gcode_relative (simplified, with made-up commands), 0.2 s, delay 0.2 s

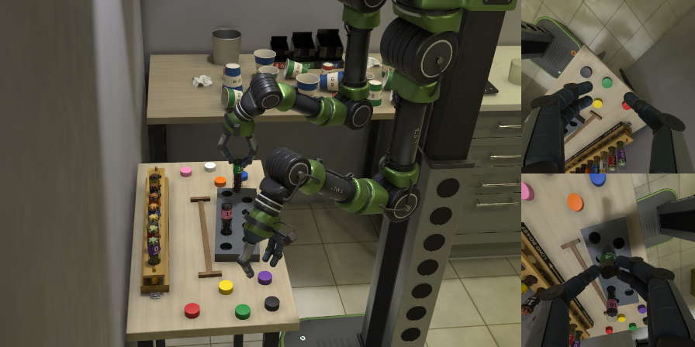R 410 -113 1047, 0 0 -100, -97 26 0, 21, tips 0 -19 145, 12 19 146, -12 19 146. L 412 364 1070, -1 -1 -100, 78 62 -1, 44, tips 0 31 145, 12 -30 147, -12 -30 147. Base. Camera 591 1386 1984, -14 -83 -54, -99 13 4

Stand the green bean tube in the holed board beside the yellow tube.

T1 G91 G1 X46.2 Y-7.5 Z4.4 A0.1 B0.2 C0.8 S6.6
T2 G91 G1 X0.4 Y0.1 Z-0.2 A0.0 B0.0 C0.0 S44.2
